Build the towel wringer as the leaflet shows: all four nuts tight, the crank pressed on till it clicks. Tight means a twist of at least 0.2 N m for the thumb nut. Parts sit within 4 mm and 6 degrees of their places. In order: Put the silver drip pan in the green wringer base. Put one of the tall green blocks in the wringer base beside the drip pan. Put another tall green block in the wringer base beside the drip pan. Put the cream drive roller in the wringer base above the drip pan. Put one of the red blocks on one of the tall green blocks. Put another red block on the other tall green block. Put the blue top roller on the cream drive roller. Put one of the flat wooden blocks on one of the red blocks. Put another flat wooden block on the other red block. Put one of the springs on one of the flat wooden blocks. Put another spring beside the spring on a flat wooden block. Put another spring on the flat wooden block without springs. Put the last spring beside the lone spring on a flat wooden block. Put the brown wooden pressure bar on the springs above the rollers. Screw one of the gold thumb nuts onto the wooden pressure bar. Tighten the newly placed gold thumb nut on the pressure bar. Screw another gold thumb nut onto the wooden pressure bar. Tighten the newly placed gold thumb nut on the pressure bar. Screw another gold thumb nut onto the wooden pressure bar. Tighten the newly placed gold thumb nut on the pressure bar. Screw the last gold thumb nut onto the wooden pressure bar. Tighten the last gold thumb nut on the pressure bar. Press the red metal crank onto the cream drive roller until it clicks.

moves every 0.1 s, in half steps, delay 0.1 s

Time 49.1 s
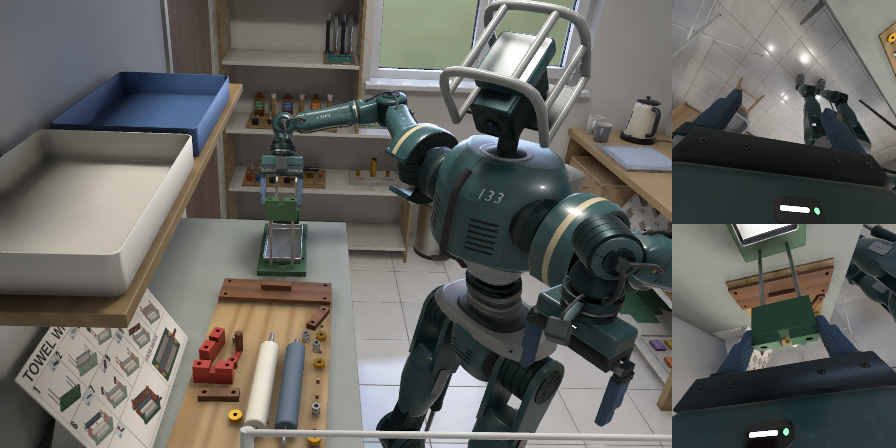C527 R473664590503584446600499504084e545606630 L584628390500600499447500585110e657594394

R499512502
hold
hold
R499502502
R501496503
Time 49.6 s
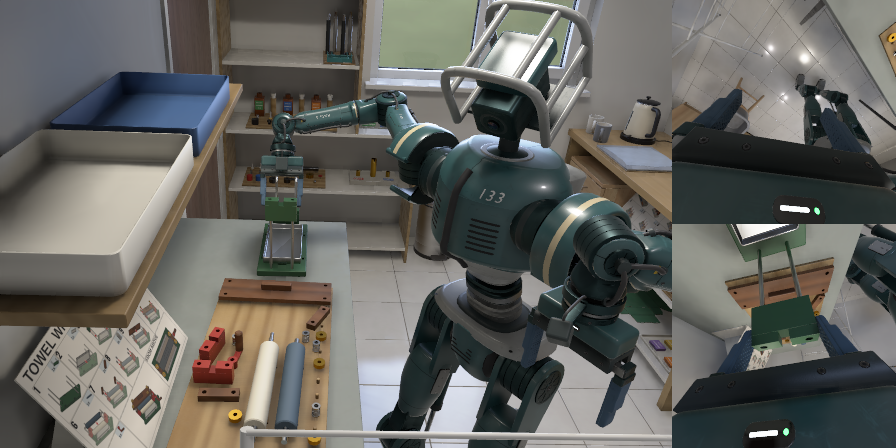C527 R473664591503583445600499504084e544606630 L585629390500600500447500585110e657594394

R501494503
R501496503
R501504503
R501512503
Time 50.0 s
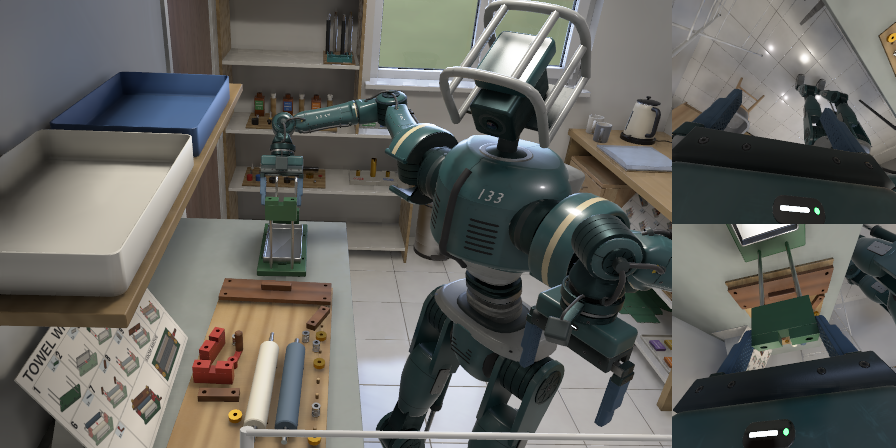C527 R473664590503584446600499504084e545605630 L584628390500600499447500585110e657594394

R499512502
hold
hold
hold
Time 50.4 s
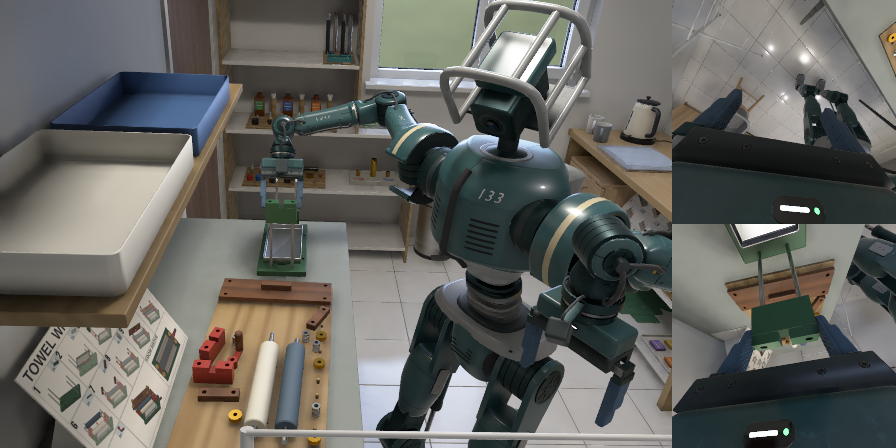C527 R473666590503584445600499504084e544606630 L584629390500600499447500585110e657594394

R501532503e496508500
R499566502e489512500
R499582502e481510498
R499580502e479510497
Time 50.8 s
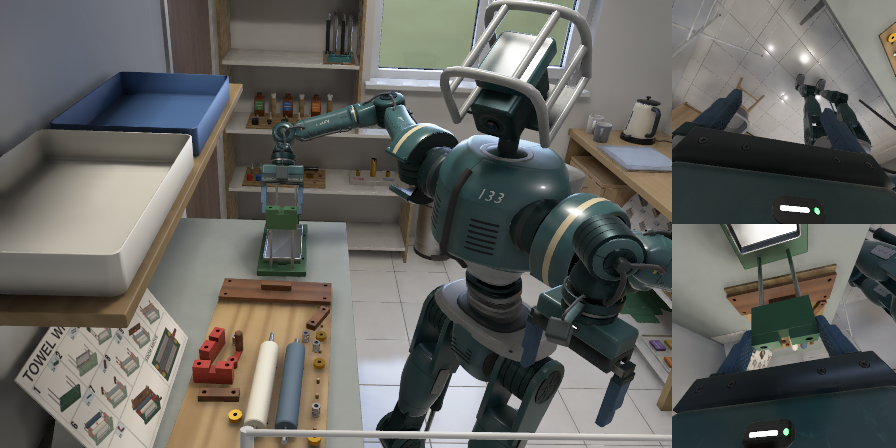C527 R473673590503584445600499504084e543607630 L584629390500600499447500585110e657594394

R499578502e477512497
R499580502e469516495
R499580502e468516494
R501576503e468512493
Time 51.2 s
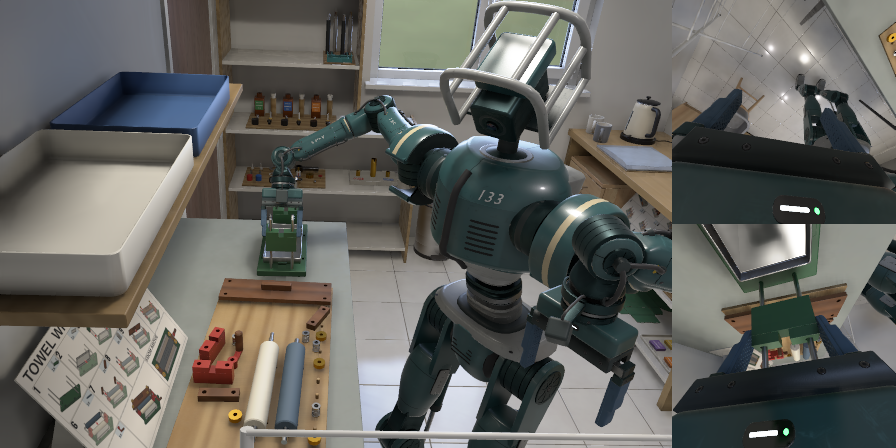C527 R473690590503584445600499504084e538610629 L584628390500600499447500585110e657594394

R501554503e474512495
R501530503
R499512502
R500510500502500501512
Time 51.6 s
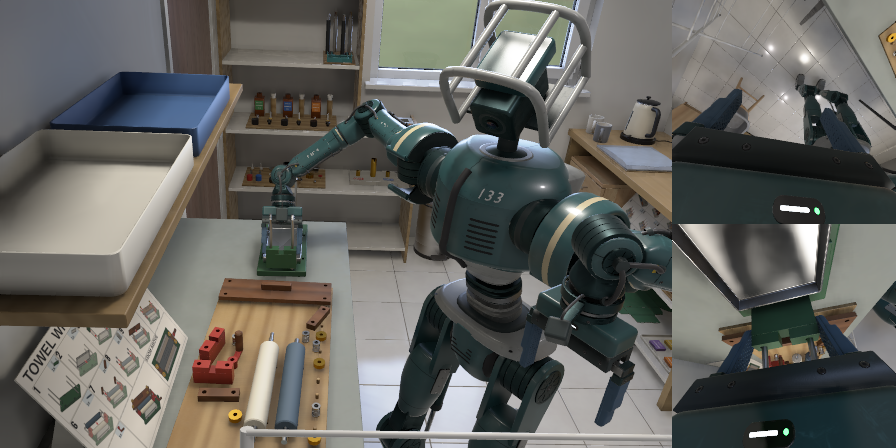C527 R473702590503584445600499504084e532612628 L584628390500600499447500585110e657593394

R500506500
hold
hold
hold
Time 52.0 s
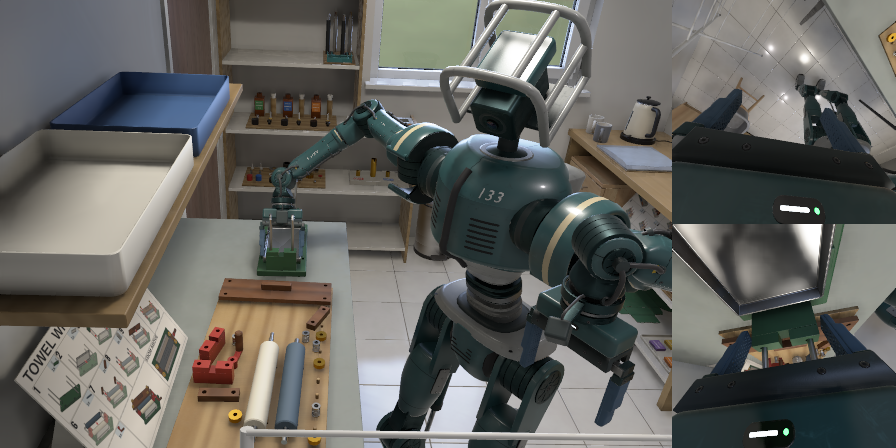C527 R473704591502584446600500504096e531612628 L584629390500600499447500585110e657594394

hold
R499460526
R496418549
R493396545502498501500e548484510
R489392524501492503460
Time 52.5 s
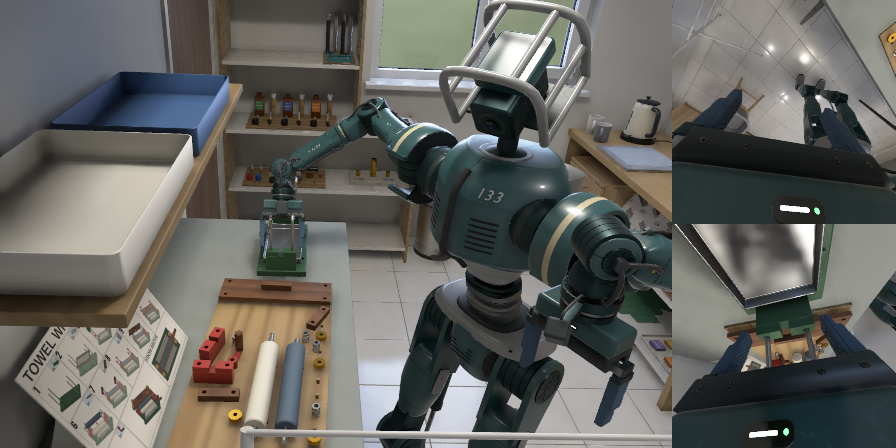C527 R473695596502584446600500504096e536610629 L584629390500600499447500585110e657594394

R483390508503482508460
R483394495505470513460
R497404468505458518462e506496501
R512418439504448519500e500502500
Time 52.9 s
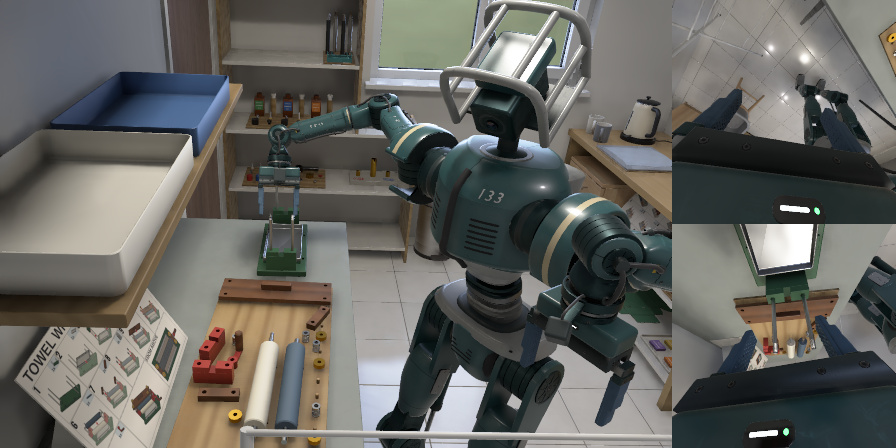C527 R470673598504586449599505516078e540607630 L584628390500600499447500585110e657594394

R522440416504440521500e494504499
R526464402504438521500e484502497
R525492395504438521500e469510495
R522512392502438521500
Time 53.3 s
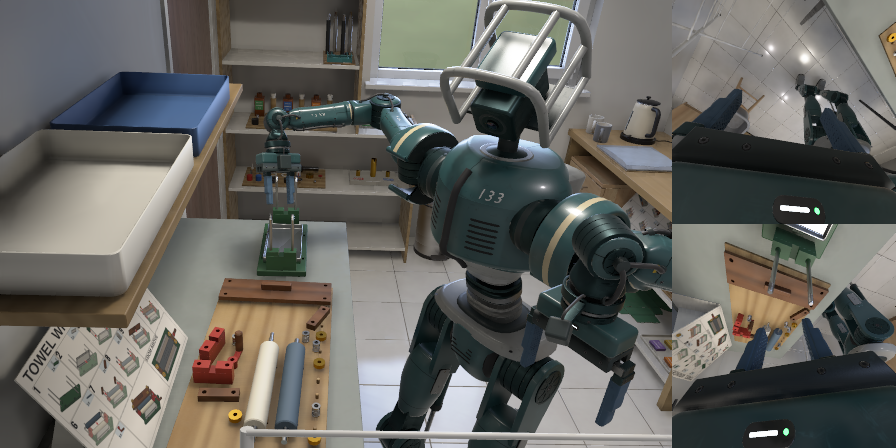C527 R473660582510589455582518555049e539608629 L584628390500600499447500585110e657594394

R517522392501436522500
R514532395502436521500
R509534395500436520500
R506536398501438518500
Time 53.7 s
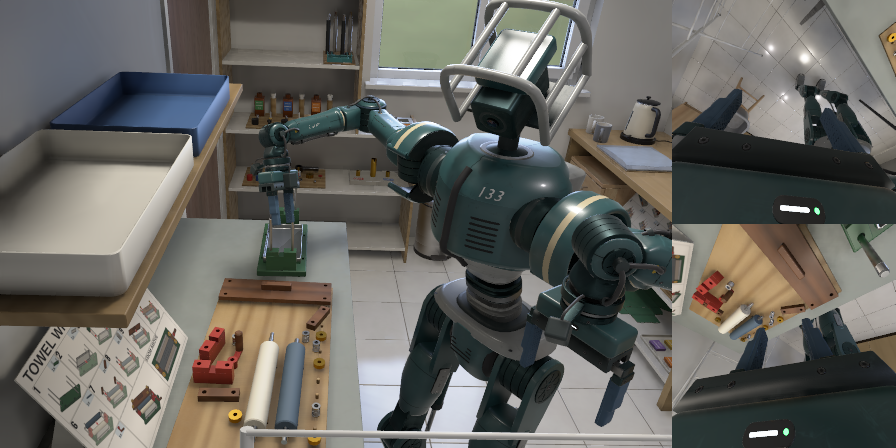C527 R477664560516592463544527585049e528610626 L584629390500600499447500585110e657594394

R503538399501436518500
R500538397503434519500
R498538396503434517500
R497536398503436517500
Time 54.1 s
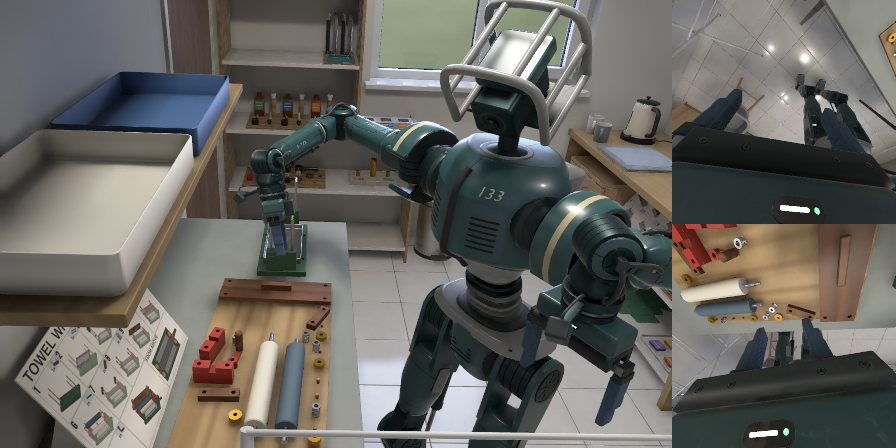C527 R478672538519594473496529596049e508613616 L584628390500600499447500585110e657594394

R497536398503434517500
R494536399503434517500
R493538396503432517500
R493538396503432517500
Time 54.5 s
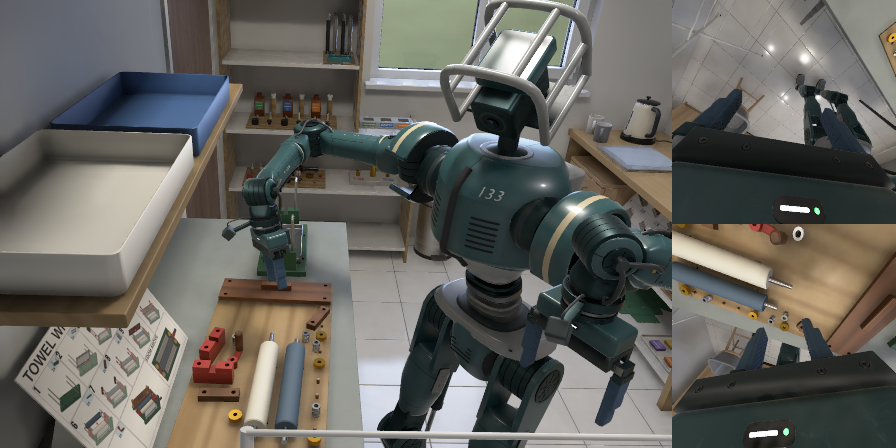C527 R477680516519597485448523582049e489619596 L584628390500600499447500585110e657593394

R493536396503432519500
R493534396503432519500
R491534397503432519500e474508381
R490532399503434517500e484504383
